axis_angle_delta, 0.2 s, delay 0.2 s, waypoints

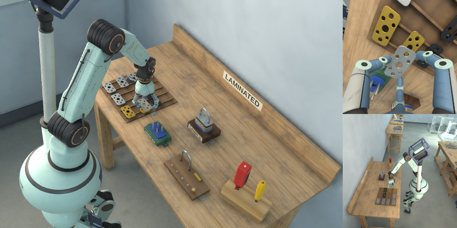R 341 242 69, 0 1 -100, 96 29 0, 68, tips 0 -30 147, 42 23 147, -41 24 147. Base. Camera -16 -995 1317, 26 65 -71, 94 -33 5

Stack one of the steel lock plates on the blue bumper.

position: 1.4 -9.9 2.0; rotation: -0.15 0.09 0.99 2.7; gripper: 5.3; thumb: 0.0 0.8 -0.2; index: -0.5 -0.6 0.0; middle: 0.4 -0.5 -0.1
base: -0.1 0.0 0.0
